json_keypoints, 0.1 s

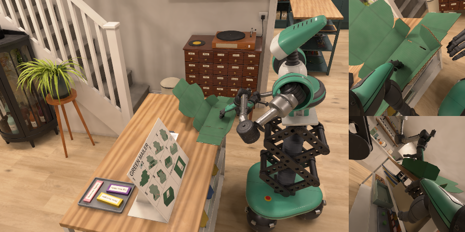R 300 -185 701, 37 58 -72, 23 70 68, 56, tips 15 11 125, 21 83 126, 4 82 126, -13 83 121, -28 85 109. L 354 19 820, -17 7 -98, -92 34 18, 96, tips 15 28 114, 21 -122 114, 4 -124 114, -12 -123 111, -28 -118 92. Base. Camera 248 1603 1884, 25 -80 -55, -96 -26 -6
{"right": {"points": [255.1, -254.6, 787.8, 291.2, -211.5, 675.3, 308.5, -158.5, 726.6], "thumb": [15.3, 11.5, 124.6], "index": [21.3, 82.7, 126.0], "middle": [4.3, 81.9, 125.8], "ring": [-12.7, 82.6, 121.3], "little": [-27.8, 84.7, 109.2]}, "left": {"points": [374.6, 11.1, 937.9, 300.9, 38.7, 830.3, 408.0, -0.7, 809.4], "thumb": [14.5, 28.1, 113.5], "index": [21.4, -121.6, 113.7], "middle": [4.5, -124.3, 114.1], "ring": [-12.3, -122.7, 111.2], "little": [-28.3, -117.6, 91.8]}, "base": [0.0, 0.0, 0.000]}

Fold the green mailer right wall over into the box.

{"right": {"points": [293.8, -258.5, 786.3, 329.6, -216.1, 673.2, 347.3, -162.6, 724.6], "thumb": [15.4, 11.6, 124.6], "index": [21.2, 83.1, 126.0], "middle": [4.4, 82.1, 125.8], "ring": [-12.7, 82.8, 121.3], "little": [-27.7, 84.7, 109.2]}, "left": {"points": [378.4, 10.1, 932.1, 301.6, 38.9, 827.2, 407.3, -0.7, 802.5], "thumb": [15.6, 28.5, 113.4], "middle": [5.8, -127.4, 114.0], "ring": [-12.2, -122.9, 111.7], "little": [-28.5, -118.1, 90.9]}}
